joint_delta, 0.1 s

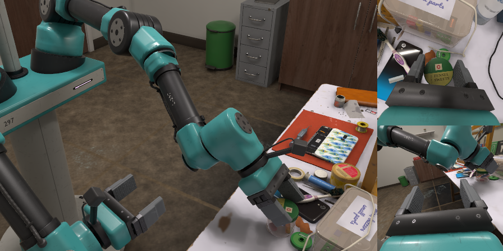R joints 21 65 67 78 89 42, 705 -242 844, 23 96 17, 97 -23 0, 80. L joints -19 89 39 -75 28 -109, 947 -92 814, 74 0 -67, -1 -100 0, 61. Camera 1073 -654 1355, -45 71 -54, 84 54 0

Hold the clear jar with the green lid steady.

L499501497506501494491
